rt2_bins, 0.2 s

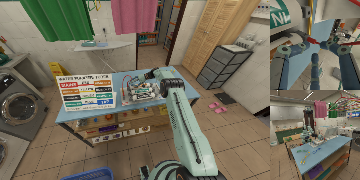R 704 96 102, 16 86 -49, 39 40 83, 26, tips 0 -21 147, 18 11 147, -18 11 146. Base. Head -12 46. Camera 50 194 686, 68 -14 -72, -20 -98 0

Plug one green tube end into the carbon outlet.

0 123 102 132 128 128 128 208 128 128 128 128 128 128 128 128 128 128 128 128 128 128
